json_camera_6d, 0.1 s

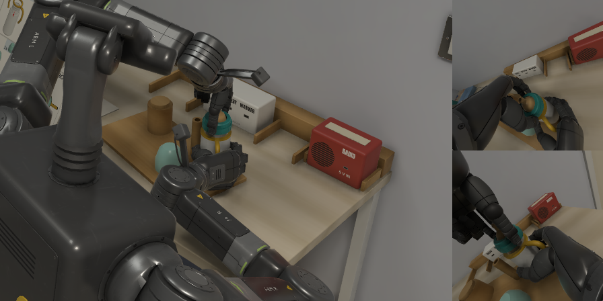R -23 -4 1536, -15 -30 94, 99 -2 15, 51, tips 15 13 124, 21 79 126, 4 80 125, -12 80 121, -27 75 109. L -18 -62 1495, -8 79 61, -22 58 -78, 51, tips 15 -12 124, 24 -79 125, 6 -78 125, -11 -43 56, -22 -41 51. Base. Camera 957, 7 -82 -57
{"right": {"position": [-0.023, -0.004, 1.536], "rotation": [0.026, -0.954, -0.299, 0.988, -0.021, 0.153], "gripper": 0.051, "thumb": [0.015, 0.013, 0.124], "index": [0.021, 0.079, 0.126], "middle": [0.004, 0.080, 0.125], "ring": [-0.012, 0.080, 0.121], "little": [-0.027, 0.075, 0.109]}, "left": {"position": [-0.018, -0.062, 1.495], "rotation": [0.973, 0.197, -0.124, -0.217, 0.582, -0.784], "gripper": 0.051, "thumb": [0.015, -0.012, 0.124], "index": [0.024, -0.079, 0.125], "middle": [0.006, -0.078, 0.125], "ring": [-0.011, -0.043, 0.056], "little": [-0.022, -0.041, 0.051]}, "base": [0.000, 0.000, 0.000]}

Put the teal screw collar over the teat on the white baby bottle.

{"right": {"position": [-0.022, -0.004, 1.536], "rotation": [0.027, -0.954, -0.299, 0.988, -0.020, 0.153], "gripper": 0.036, "thumb": [0.016, 0.042, 0.118], "index": [0.020, 0.064, 0.123], "middle": [0.005, 0.068, 0.122], "ring": [-0.012, 0.076, 0.121], "little": [-0.027, 0.075, 0.109]}, "left": {"position": [-0.018, -0.063, 1.495], "rotation": [0.973, 0.193, -0.125, -0.215, 0.574, -0.790], "gripper": 0.037, "thumb": [0.017, -0.043, 0.118], "index": [0.023, -0.065, 0.123], "middle": [0.005, -0.064, 0.121], "ring": [-0.010, -0.042, 0.056], "little": [-0.021, -0.041, 0.051]}, "base": [0.000, 0.000, 0.000]}
